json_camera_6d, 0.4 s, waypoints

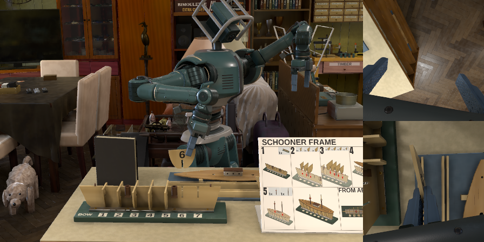R 26 110 1581, -31 93 20, -12 -25 96, 4. L 523 -152 1966, 2 97 25, 64 -20 74, 110. Base. Camera 667, -2 -97 -25
{"right": {"position": [0.026, 0.110, 1.581], "rotation": [-0.943, -0.272, -0.191, -0.122, -0.250, 0.960], "gripper": 0.004}, "left": {"position": [0.523, -0.152, 1.966], "rotation": [-0.765, -0.148, 0.627, 0.644, -0.199, 0.739], "gripper": 0.110}, "base": [0.000, 0.000, 0.000]}

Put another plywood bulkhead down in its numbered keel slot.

{"right": {"position": [0.017, 0.112, 1.536], "rotation": [-0.782, -0.176, -0.598, -0.567, -0.199, 0.799], "gripper": 0.000}, "left": {"position": [0.523, -0.152, 1.966], "rotation": [-0.765, -0.148, 0.627, 0.644, -0.199, 0.739], "gripper": 0.110}, "base": [0.000, 0.000, 0.000]}
